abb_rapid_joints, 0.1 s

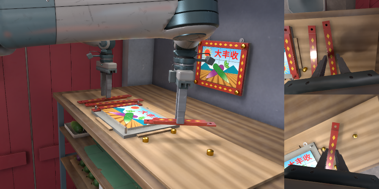R joints 98 28 -105 88 -82 80 86, 670 -150 80, 0 0 -100, -48 -88 0, 29. L joints 98 56 -109 101 92 -77 -127, 596 376 41, 0 0 -100, -17 99 0, 40. Torso joints 633. Base. Camera 190 -777 350, 46 86 -24, 89 -46 4
T_ROB_R: MoveAbsJ [98.4,28.2,-104.8,87.6,-82.4,79.6,86.3], vmax, fine, tool0;
T_ROB_R: g_MoveTo 29.3;
T_ROB_L: MoveAbsJ [97.9,56.4,-108.6,101.0,92.1,-77.3,-126.8], vmax, fine, tool0;
T_ROB_L: g_MoveTo 40.3;
Set_torso [633.2];
Set_base [0.0,0.0,0.0];

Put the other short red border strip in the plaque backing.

T_ROB_R: MoveAbsJ [97.8,24.8,-103.6,94.0,-84.0,79.3,74.8], vmax, fine, tool0;
T_ROB_R: g_MoveTo 0.0;
T_ROB_L: MoveAbsJ [97.9,56.4,-108.6,101.1,92.1,-77.3,-126.7], vmax, fine, tool0;
